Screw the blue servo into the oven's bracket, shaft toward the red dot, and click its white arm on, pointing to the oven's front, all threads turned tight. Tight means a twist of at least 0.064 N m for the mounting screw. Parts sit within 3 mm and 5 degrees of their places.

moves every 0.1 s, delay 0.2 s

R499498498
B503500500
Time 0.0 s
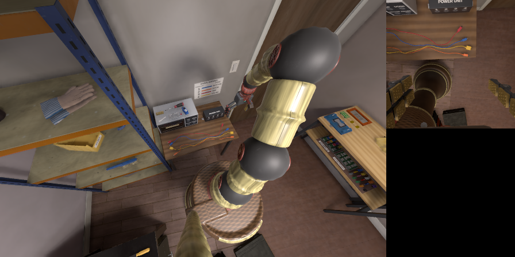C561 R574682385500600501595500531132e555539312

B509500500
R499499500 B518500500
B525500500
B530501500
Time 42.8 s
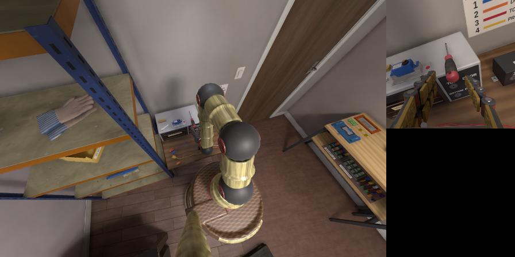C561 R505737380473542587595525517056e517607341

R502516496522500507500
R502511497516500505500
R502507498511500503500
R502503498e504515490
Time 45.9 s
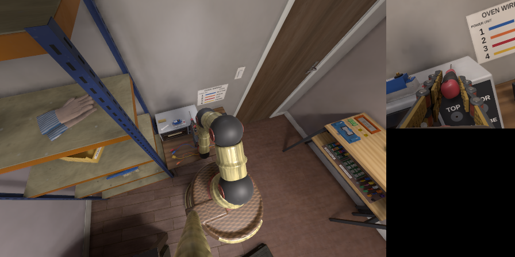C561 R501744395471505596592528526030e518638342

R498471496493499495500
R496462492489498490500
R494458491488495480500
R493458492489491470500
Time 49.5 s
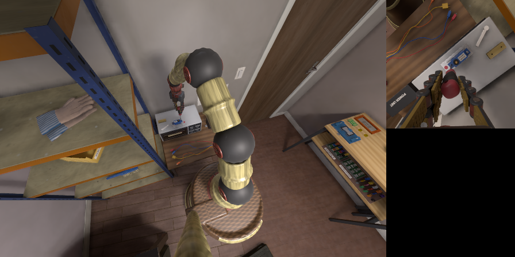C561 R473696402500600500406500533030e508559330

R502502501
R503505501
R503506501
R502508500501500500500
hold
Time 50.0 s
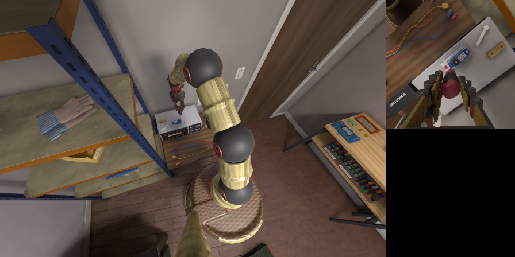C561 R473697403500600499406500533030e508560332

hold
hold
R502505498500512501500
R502502497501526501500
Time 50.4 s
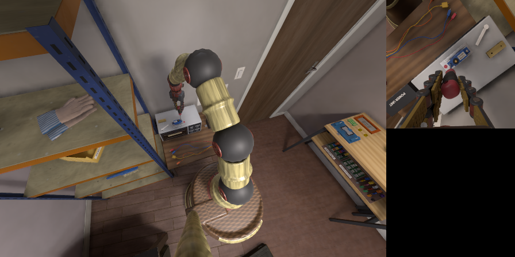C561 R472697404500600500406500533030e508560333

R502501497501542500500
R502501497501553500500
R502501498500558501500
R502501498500559501500
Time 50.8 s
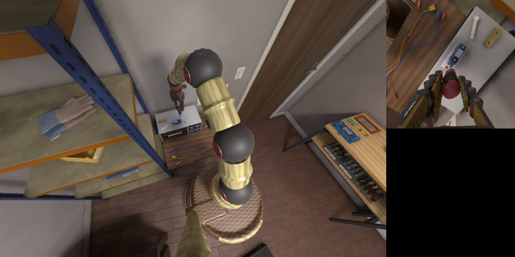C561 R473697403500600500429500570030e508559331

R501501499500560501500
R501501499500560500500
R501501499500560500500
R502501499500560501500
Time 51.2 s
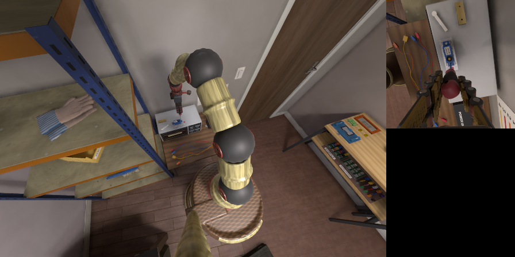C561 R473697403500600500507500600030e508560331

R502501499501560501500
R502501499501560500500
R502501499501560500500
R502501499501560500500
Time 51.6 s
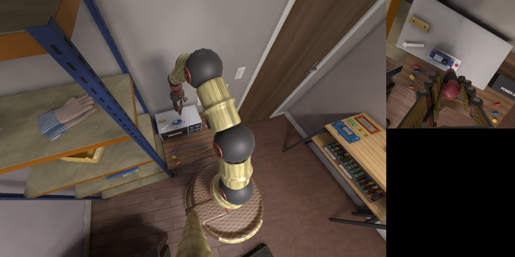C561 R473697404500600500580500560030e508560331

R503501499501559500500
R503501499501559500500
R503501498501560500500
R503501498500560499500
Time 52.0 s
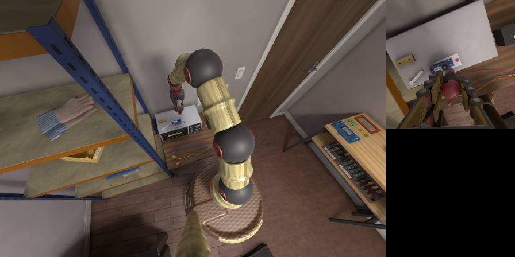C561 R473697404499600500598501478030e509560331

R503501498500560499500
R503501498500560499500
R503501497500559499500
R502501497500557500500
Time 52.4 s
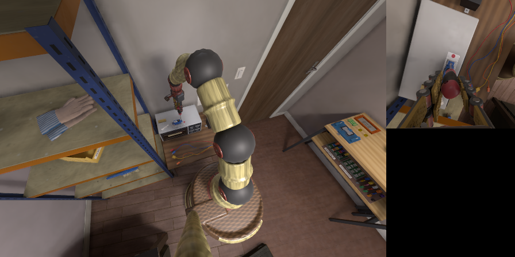C561 R473697404500600500536501407030e509560331

R502501497500545500500
R502501497500531500500
R502501498499516500500
R502501498499506500500
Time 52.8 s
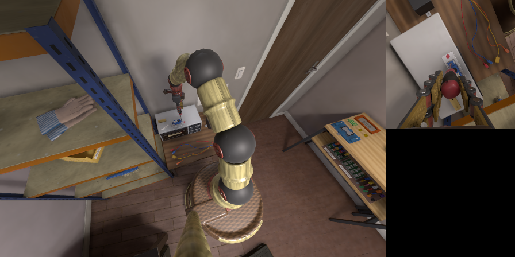C561 R473697404500600501476501403030e509559330

hold
hold
R502497497
R502494497500498500500
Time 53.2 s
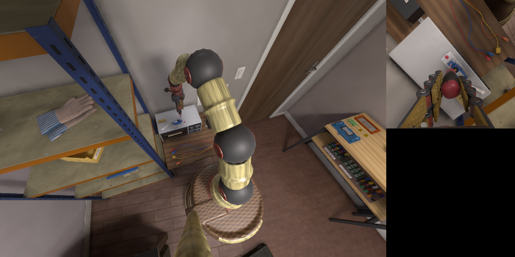C561 R473697404500600501467501406030e509560330

R501493498499488500500
R501495499499475500500
R502498499500460500500
R502499499500448500500
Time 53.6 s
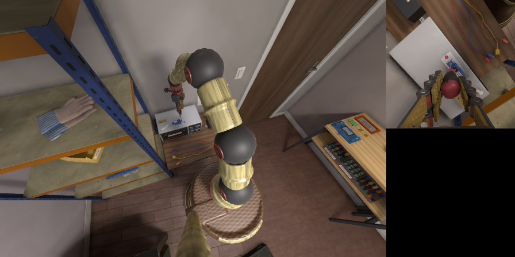C561 R473696403500600500478500402030e509559330

R501498499500442500500
R501498500500441500500
R501498500500441500500
R501498499500441501500
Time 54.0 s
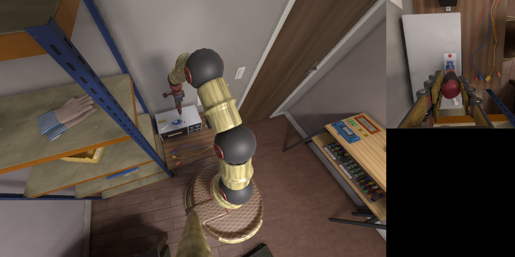C561 R473696403500600500551500414030e509559329

R501498499500441501500
R502498499500441500500
R501498499500441500500
R501499499500441500500
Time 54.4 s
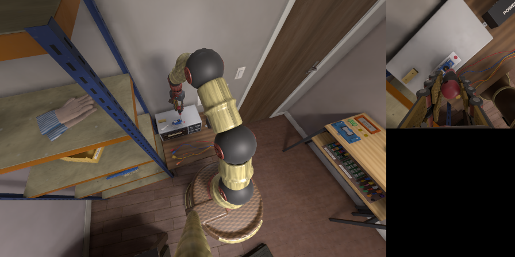C561 R473696403499600501599501483030e509559329

R501499499500441500500
R501498498500441500500
R501498498500441500500
R502498498500441500500
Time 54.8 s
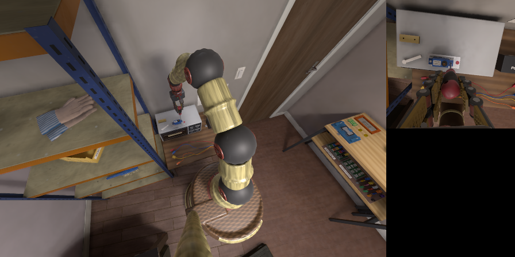C561 R473696403500600500577500564030e509559329

R502498499500441500500
R501498499500441500500
R501498499500441500500
R502499499500441500500
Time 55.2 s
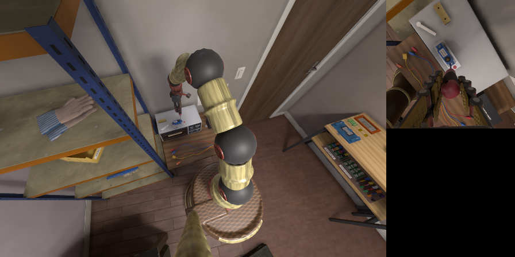C561 R473696403500600500491500600030e509559329

R502498499500441501500
R502498498500443501500
R502498498500455500500
R502498499500470500500
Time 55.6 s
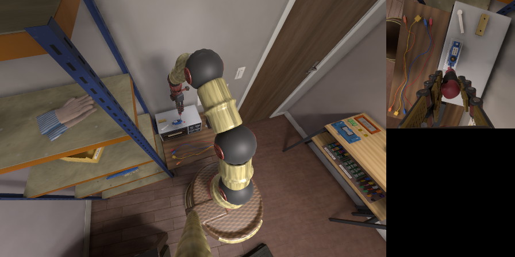C561 R473696403500600500425500566030e509559329

R501498499500485500500
hold
R501498499500499500500
hold
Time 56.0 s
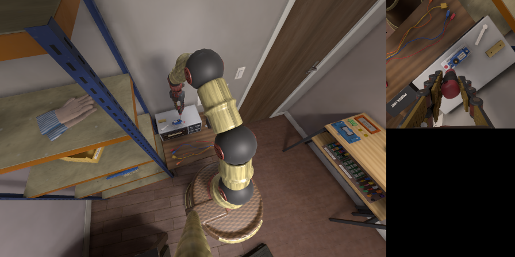C561 R473696402500600500406500534030e509559329

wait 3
R502498499
hold
hold
R502499501
R503500503501499500500
R503503502
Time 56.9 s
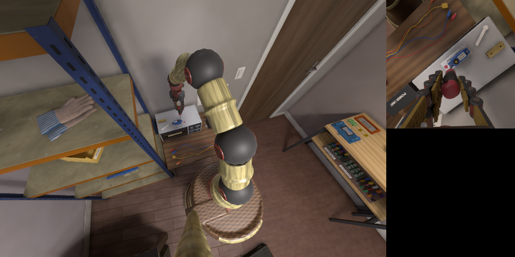C561 R473696402500600500406500533030e509559329

R502504500500502500500
R501503499500512500500
R501501499500525500500
R501501498501541501500
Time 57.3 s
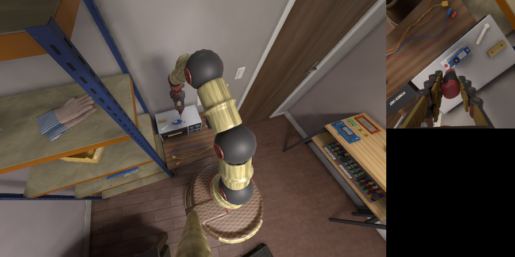C561 R473697403500600500406500535030e509560330

R501501498501553501500
R501501499500558501500
R501499499500559500500
R501499498500559500500
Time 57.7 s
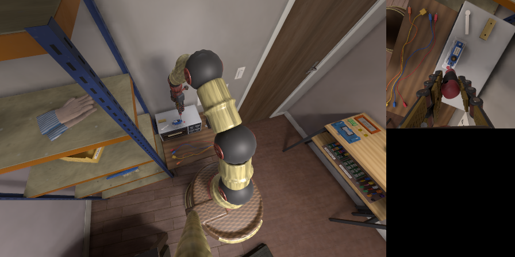C561 R473697403500600501445499584030e509560330

R501500498500559500500
R501500498500559501500
R501499499500559500500
R501499499500559500500
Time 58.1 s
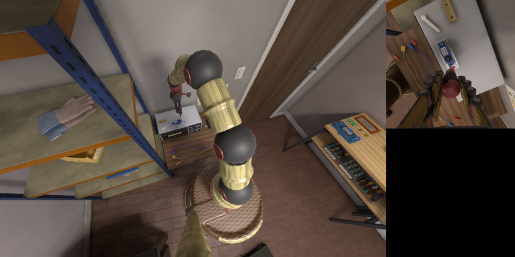C561 R473698403501600500528499596030e509560330

R501499499500559500500
R501499499500559501500
R501499499501559501500
R501499500501559500500
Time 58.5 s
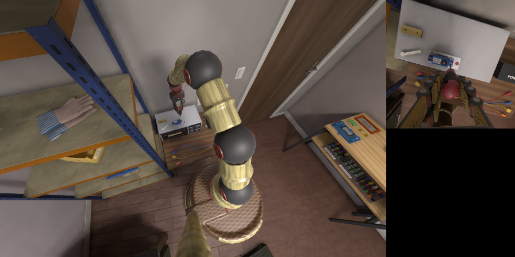C561 R473698403501600500591499541030e509561330

R500499500500559500500
R501499500500559500500
R501499500501559500500
R502499500501559500500
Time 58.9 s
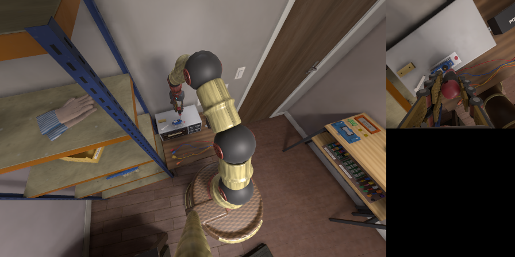C561 R473698403500600499590499457030e508561331

R502499500501559500500
R502499500501559500500
R502499500501557500500
R502499500501545500500
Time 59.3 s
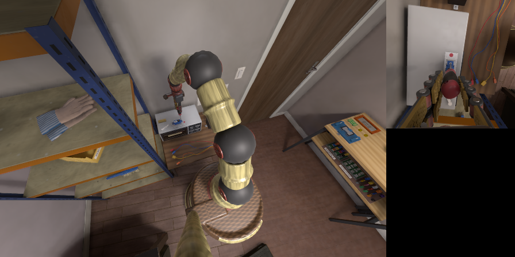C561 R473698404500600499526499403030e509561331

R502498500501530500500
R502495499501515500500
R501491499501503500500
R501491499501489500500
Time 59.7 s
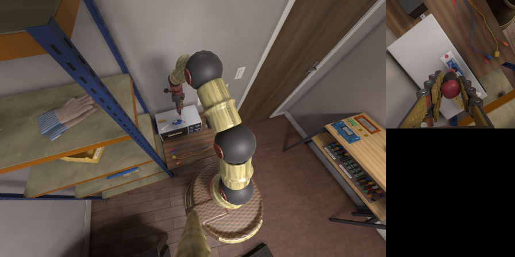C561 R473698404499600500469499405030e509561331

R501495498500475500500
R501498499500459500500
R501498499500448500500
R501498499500443500500
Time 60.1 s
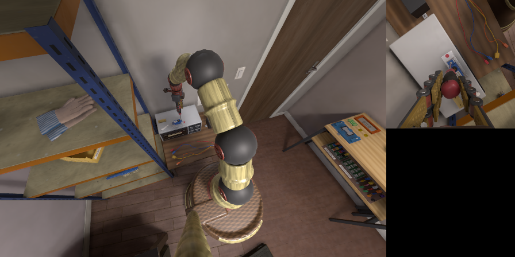C561 R473696404499600500501500400030e509560330

R501498498499441500500
R501498498499441500500
R502498498500441500500
R502498498500441501500
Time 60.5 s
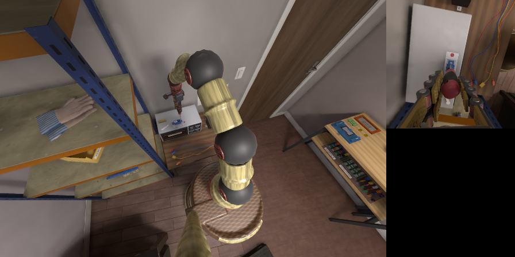C561 R473696403500600499569500427030e509560330

R502498498500441501500
R502498498500441500500
R502499498500441500500
R502499499500441500500
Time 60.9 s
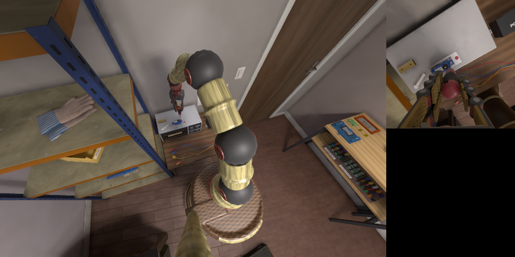C561 R473696403500600500600500505030e509560329

R502498499500441500500
R503498499500441500500
R503498499500441500500
R502498499500441500500
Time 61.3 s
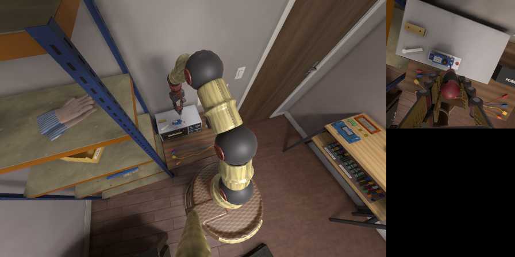C561 R473696403501600500552500585030e509559329

R502498500500441501500
R502498500500441501500
R502498500500441500500
R502498499500441500500
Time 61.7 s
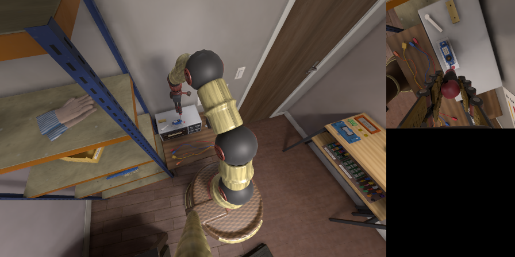C561 R473696403500600500480500598030e509559329

R501499499500443500500
R501499500500455500500
R501498500500470500500
R502498499500485501500
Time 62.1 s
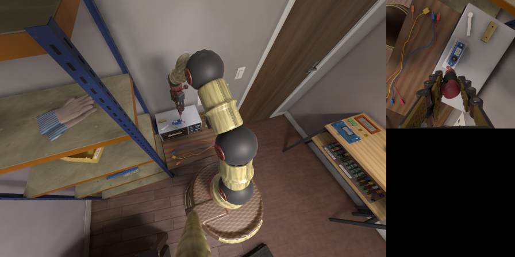C561 R473696403500600501414500551030e509560329

R502498499500495501500
R502498499500499500500
hold
hold
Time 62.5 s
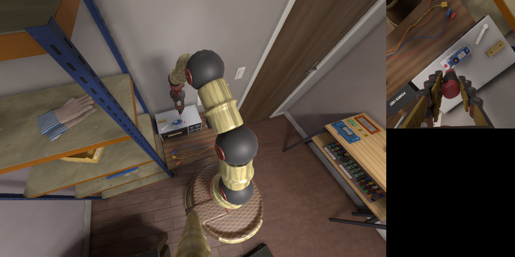C561 R473696403500600501406499533030e509559329

R501499500
R501500500
R501502500
R501504500500502500500
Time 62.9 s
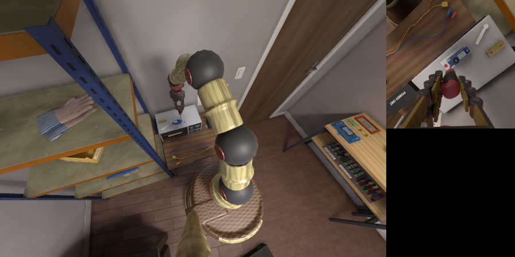C561 R473696403500600500406500533030e509560330

R502503499500512500500
R502500499501525500500
R502499498501540500500
R501499498500552500500
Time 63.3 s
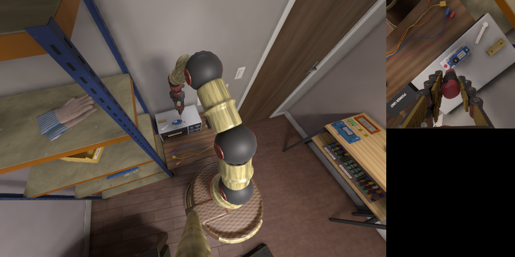C561 R473698403500600500410500544030e509561330

R501499499500558500500
R501499499500559500500
R501499499500559501500
R501499498500559501500
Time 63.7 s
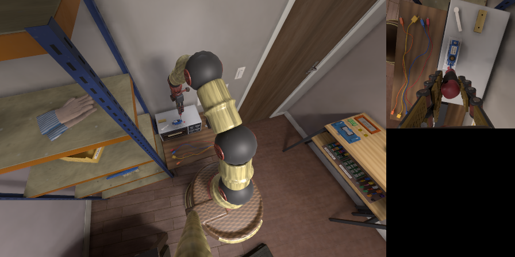C561 R473698403501600501475500597030e509561330

R501499499500559501500
R500499499500559500500
R500499499500559500500
R500499499501559501500
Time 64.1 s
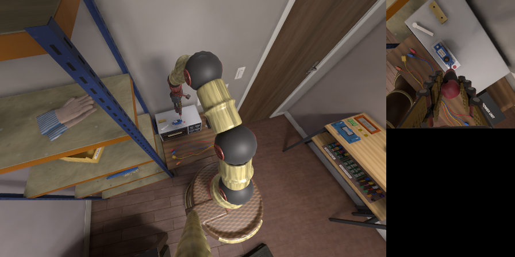C561 R473698403501600500548500588030e508561330

R501499499501559501500
R501499500501559501500
R501499500501560501500
R501499500501560501500
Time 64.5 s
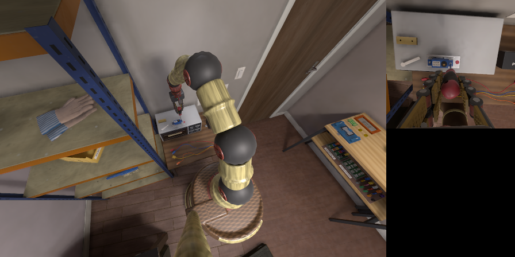C561 R473698403501600500598499520030e508561330

R501499500501559501500
R501499500501559500500
R501499500501559500500
R502499500501559500500
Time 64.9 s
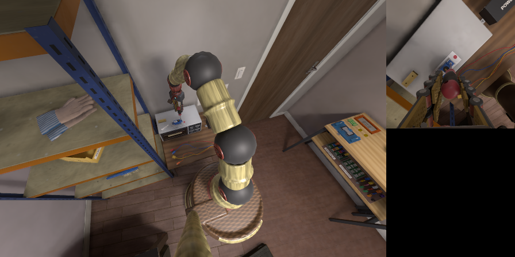C561 R472698403500600499579499438030e508562331

R502499500501559501500
R502499500501557500500
R502499500501545500500
R502499499501530500500
